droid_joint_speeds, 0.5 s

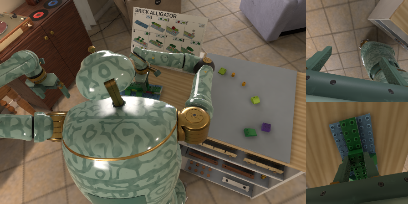R joints 103 18 -78 108 -141 126 146, 494 -26 53, 1 1 -100, -98 20 -1, 30. L joints 55 126 -9 140 162 -101 65, 334 354 196, 0 0 -100, 0 -100 0, 110. Torso joints 104. Base. Camera -162 -183 857, 56 11 -82, 5 -99 -11

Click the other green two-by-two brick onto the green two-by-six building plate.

[0.04, -0.01, 0.00, 0.00, 0.01, 0.03, 0.00, 0.61, 0.01, 0.00, -0.01, 0.00, 0.00, 0.00, 0.00, 0.00, 0.001, 0.000, 0.000, 0.000]
